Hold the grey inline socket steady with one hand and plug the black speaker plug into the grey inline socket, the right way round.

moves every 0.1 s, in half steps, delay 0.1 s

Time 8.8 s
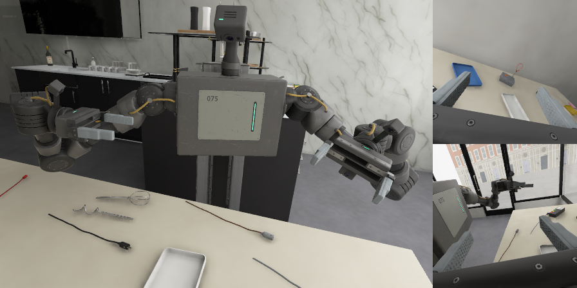C522 R449549392600507498498499400110e370591439 L565554350438507422424471558110e648592425

hold
R500496500 L500496500
R500484500e500484500 L500484500e500484500
R500470500e500468500 L500470500e500470502
R500456500e500456500 L500454502e500456500
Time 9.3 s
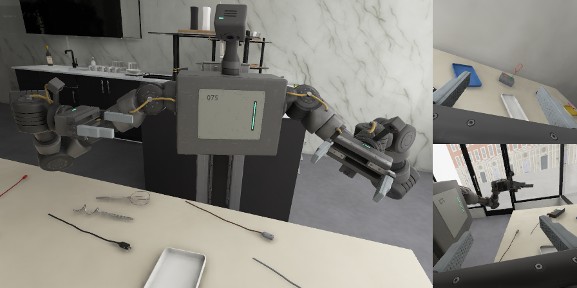C522 R449546392600507498498499400110e370588438 L565551350438507422424471558110e648589425

R500446502e499450496 L500446502e503446494
R500446500e499450496 L500446500e503446494
R500448500e498452498 L500448498e503448496
R500456500e500456500 L500456500e500456500
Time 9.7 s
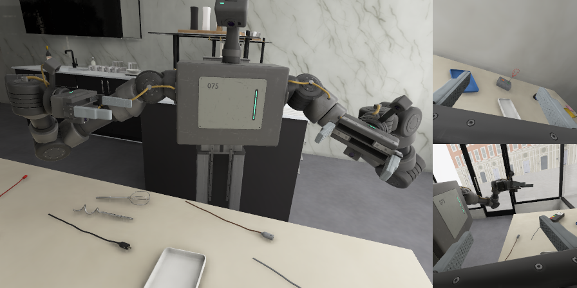C522 R449535392600507498498499400110e370578438 L565540350438507422424471558110e649578424

R500456500e500456502 L502456500e500458502
R500458500e500456502 L502458502e500458502
R502458500e500458500 L500458500e500458500
R500458500e500458500 L500458500e500458500
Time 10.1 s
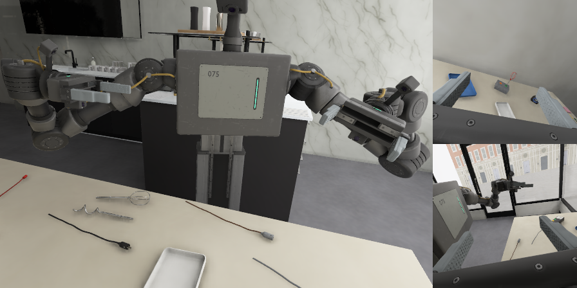C522 R449526392600507498498499400110e370569438 L565531351438507422424471558110e649569424

R500458500e500460500 L500458500e500458500
R500464500e502462502 L500464500e497464504
R500476502e503472507 L500476500e496478510
R500492502
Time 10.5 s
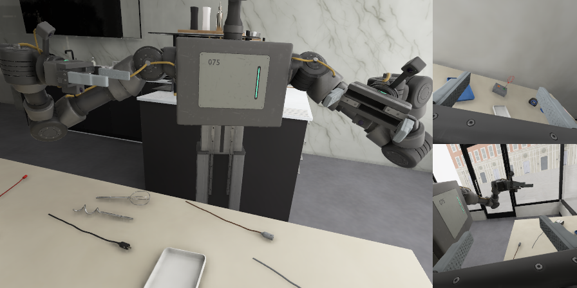C522 R449520392600507498498499400110e370563438 L565525350438507422424471558110e649563424

hold
hold
hold
hold
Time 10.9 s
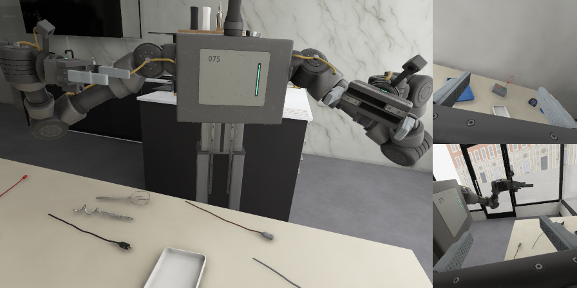C522 R449519392600507498498499400110e370562439 L565524350438507422424471558110e648562425

L500500502
B493500504
B481500510
B467499518
B454499525
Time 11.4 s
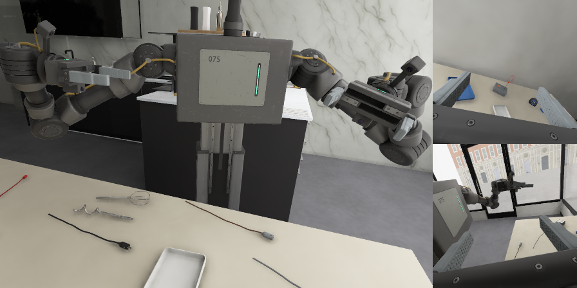C522 R450520393600507500500499400110e370562440 L566525353438507422424471557110e648562430

R502496512 B444498530
L503496509 B438498533
R500498502 B437498534
B439498532
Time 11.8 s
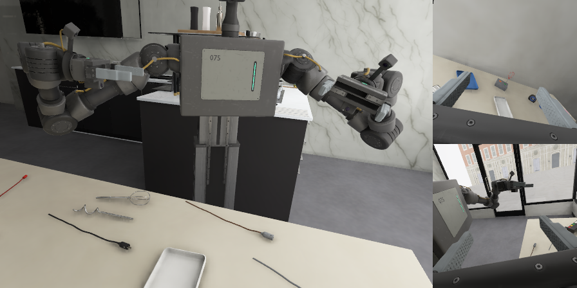C522 R456519414599507509509499400110e371562453 L575524385446507416418471550110e649562473

B446499529
L498500498 B455499524
B466499518
R499502496 L499502494 B482500510
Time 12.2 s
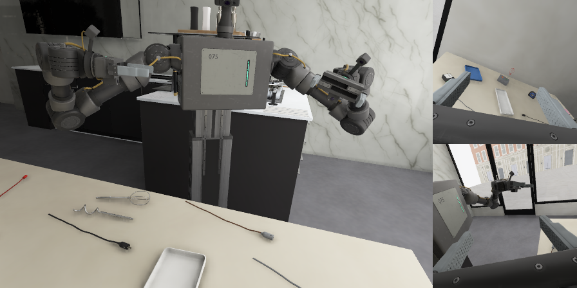C522 R458519429598507516516498401110e371561461 L579524410453507412415471544110e647562498

hold
hold
hold
hold
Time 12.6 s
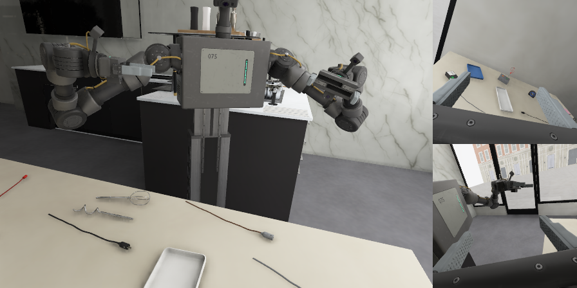C522 R458519433598507518518499402110e371562463 L579524415454507411414471542110e647562504

hold
hold
hold
hold
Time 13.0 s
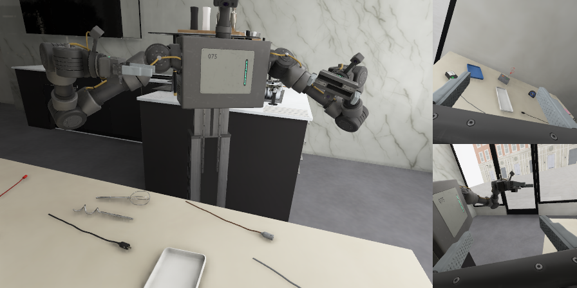C522 R458519433598507518518498402110e371562463 L580524415454507411414471542110e647562504

hold
hold
R500506498500502502500 L501502494502498502500
R500514490 L501508482503496507500
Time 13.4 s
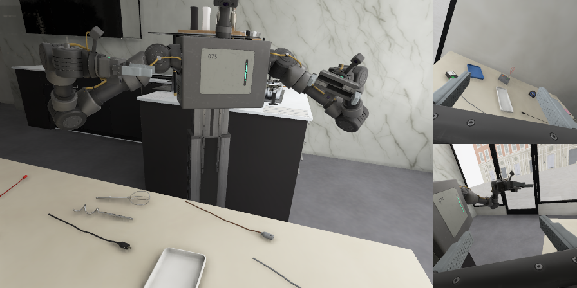C522 R458519432598507518518499402110e371561463 L580524415454507411414471542110e646562504

R497526479499504504500 L500518462508490512500
R496536473499508506500 L499528445512486516500
R496546465499510508500 L497540431517482521500
R495554459500512510500 L497550422520480524500
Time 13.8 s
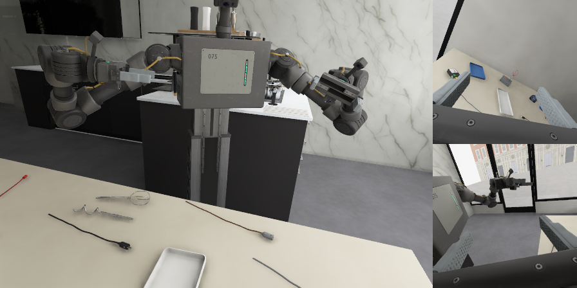C522 R458525428599510514514499401110e370561465 L580528406460509409415461534110e640567497

R496562453500514512500 L491562419523478522500
R494568448500516514500 L485570420523476520500
R493570446500516514500 L478580423526476516500
R491568446500516514500 L475584431526476512500
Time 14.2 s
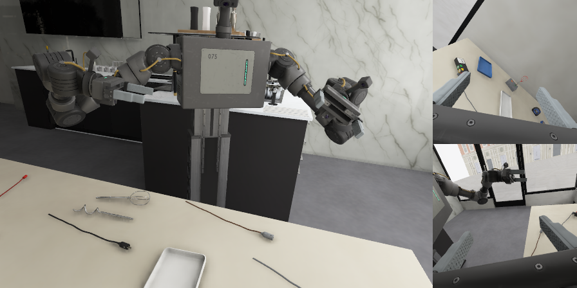C522 R457536420598517506506499400110e369559466 L578540392471517406418445516110e630573490

R493568446500516514500 L469590440527476511500
R493568444500518514500 L464594445529474509500
R493568444502518514500 L459598455530476505500
R491568442502518514500 L454600462530476501500
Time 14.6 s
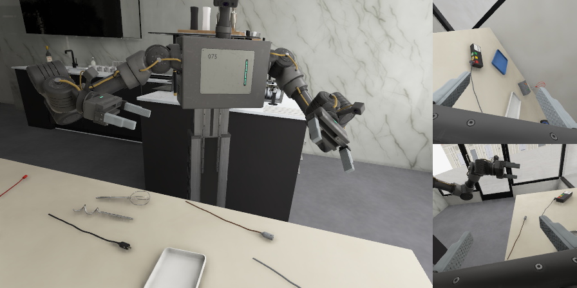C522 R455550408596526495495499400110e368558466 L572558378484533407422438491110e616579481

R491566444502516514500 L452600472529476497500
R493566446502516514460e511508486 L453598480530476493460
R492568448502516512460 L453596490528476490460
R492568448502518512460 L452592498527474486460
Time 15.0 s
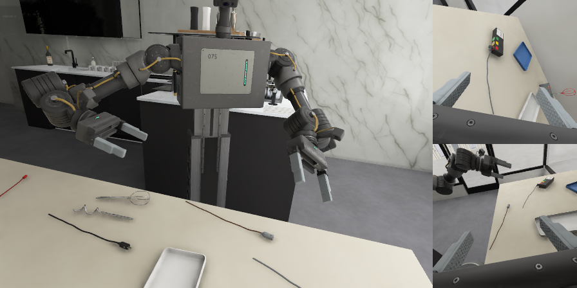C522 R454565397592536485484500401110e369558463 L562578372500552415425443466110e604580475

R492568448502516512500 L453582504525474484460
R492572450504516513468 L453574512525476482469
R492574452504514511500 L458560519524476480500
R493574456504514511500 L462546524520476475500
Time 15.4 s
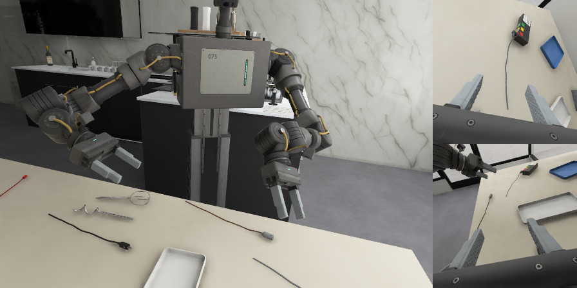C522 R452581385586545475472500404062e373562459 L552597373523567429428462441062e591575464

R493574458502514511500 L465532529517478472500
R494572461502514511500e526526488 L468524531515478472500
R494568464503512509500e527526486 L472520534513476472500
R495562469503510509500 L476520535509476471500
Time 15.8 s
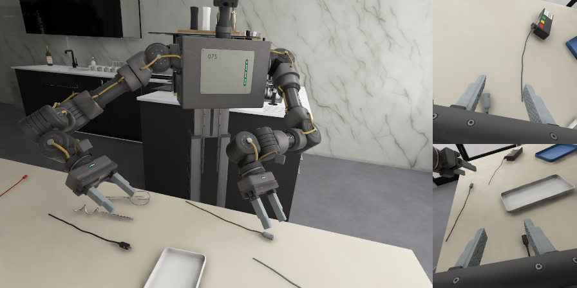C522 R451596376580551468463500407062e378567456 L545604379547567443434483427062e577570458

R494552473503508507500 L480520533507480473500
R495544479503508507500 L485516530504482476500
R498532486501506504500 L490512521503486484500
R500520490 L494508513502492490500
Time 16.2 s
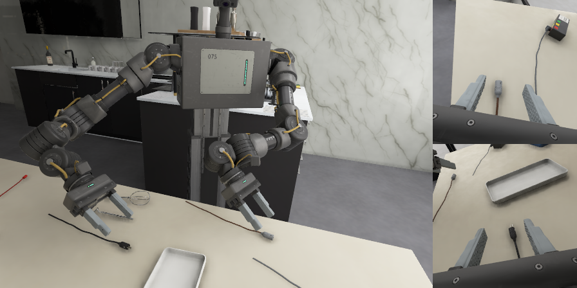C522 R450606371576555466459500409062e381569454 L541608384564560452443497418062e568569457

R501510496500502502500
L500502502500500498500
hold
R500498500
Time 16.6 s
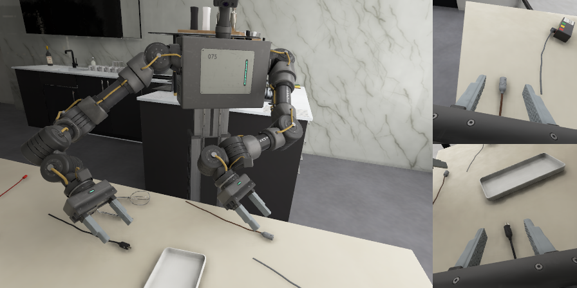C522 R450609370575556464457500410062e382570454 L540609386569557455445500416062e564568456

hold
R503506496500496500474 L505506497500496500474
R511518494500488500500 L514518490500490500500
R516530490500486500500 L518530487500488500500
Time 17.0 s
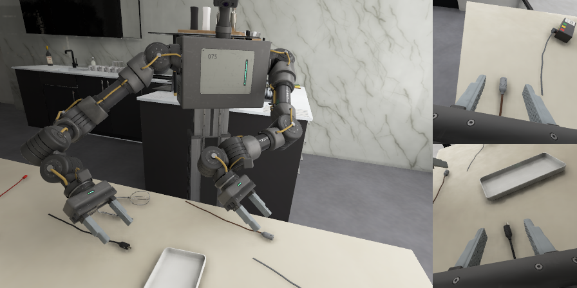C522 R450610369576556467460500408055e383569452 L541610385570557457448500415048e563568456

R514534490500488500500 L520536487500490500500
R511532496 L514534490500494502500
R508524499 L509526495500496502500
R506516501 L504516501
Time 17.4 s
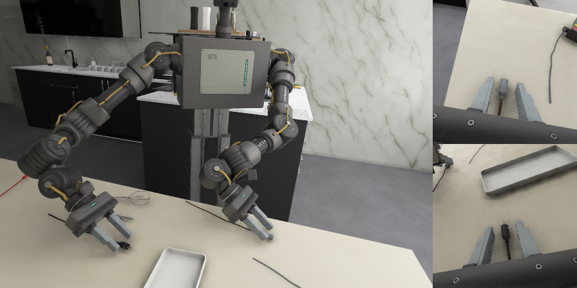C522 R453616368578556471465500406036e387570448 L544616383572557461453500412036e560567456

R502506500500500500500
R500502500
hold
R500500500500500500464 L500500500500500500464
hold
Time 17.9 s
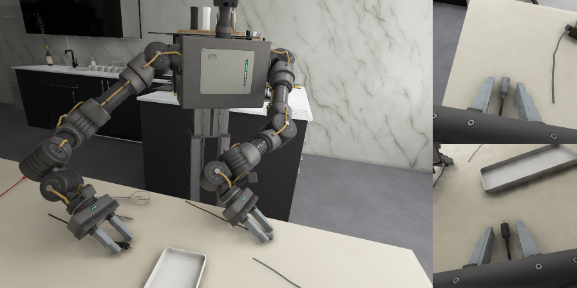C522 R453618368578556471466500406036e388570448 L545618383572557461453500412036e559567457

hold
hold
hold
hold
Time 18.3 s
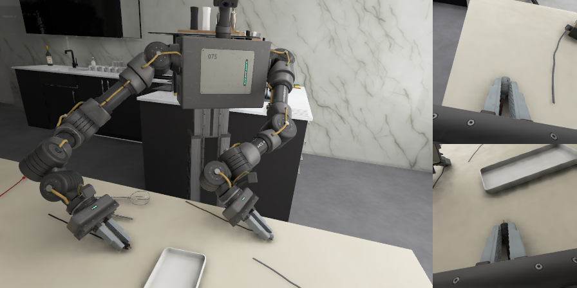C522 R453618368578556471466500406012e388570448 L545618383572557461453500412014e559567457

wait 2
R502494500 L500490500500502500500
R502490500 L500480500498504502500
R504486501500498500500 L500466502493510505500
R506484503 L501458504491516507500
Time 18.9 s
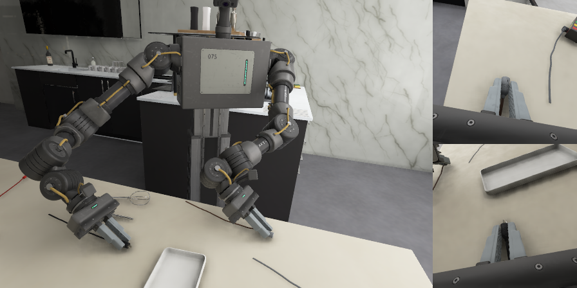C522 R453616368578556472466500406012e387570448 L544614383570558458450497413014e563568456

R512478504500496500500 L499454506487522508500
R515472505500494500500 L497456508484526512500
R519468505500492500500 L496460510482530513500
R521466506500492500500 L497466508483530515500
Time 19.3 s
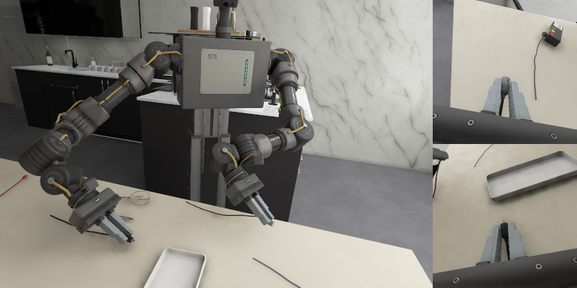C522 R456611369579556474469500405012e387568446 L543605385556557440436484425014e579569457

R529464509500490500500 L497470508483530517500
R535462508500486500500 L497472508485532518500
R539462511500484500500e509480473 L499476508485532518500
R541462509500484500500e509478471 L499478508487532520500
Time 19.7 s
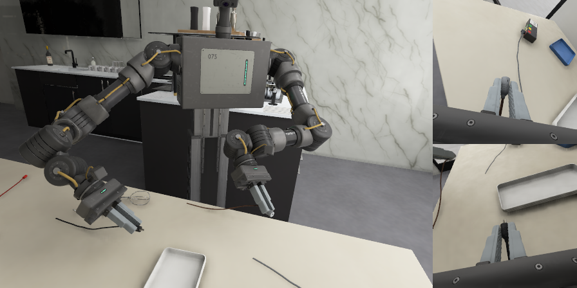C522 R462605370581556480476500403012e388567443 L543600386537555425425470441014e591568459

R543464511500484500500e509476471 L499476508487532520500
R545468512500484500500e512476467 L498478510488532520500
R547468512500482500500e518478466 L501478508490532523500
R547472512500482500500e520478465 L501482508492532523500e575450511
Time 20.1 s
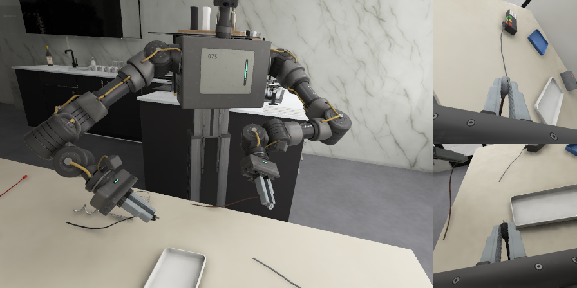C522 R472597373582556491489500401012e391561435 L542595388508551414420452464014e611559461

R549472512500482500500e520474465 L501482506492532523500e571444512
R549474512500482500500e520470465 L501484508492532523500
R551476512500480500500e525468462 L501482508494532523500
R551480512500480500500e529472462 L501484508496532524500
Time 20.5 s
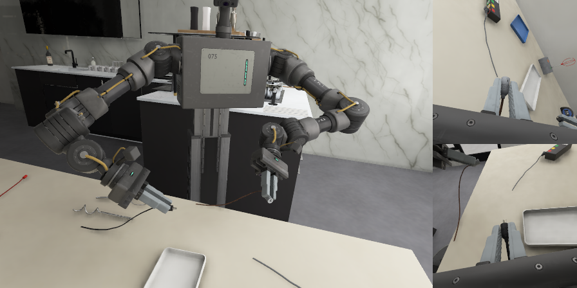C522 R481592375583556500501500400012e394557430 L542592390484546413422440482014e621551463

R553480513500480500500e531472463 L501486506498532524500
R553482513500480500500e532470465 L501486506498532524500
R551484512500480500500e536472465 L501488506500532524500
R550486514500482500500e540478466 L501490506500532524500
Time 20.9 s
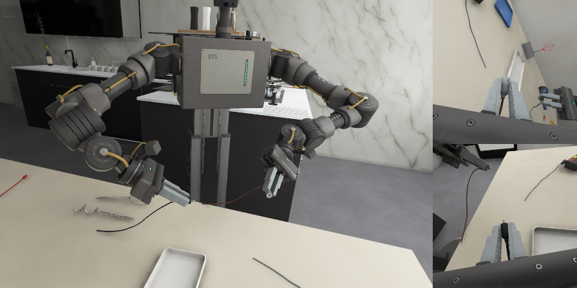C522 R492588378582556514517500401012e402549420 L542588392455539420433426502014e633546471

R552486515500482500500e544478467 L501492506502532525500
R553488513500480500500e546472467 L501492504504532523500
R553490513500480500500e548468465 L497492504506532523500
R551494512500480500500e550468468 L497494504506534523500
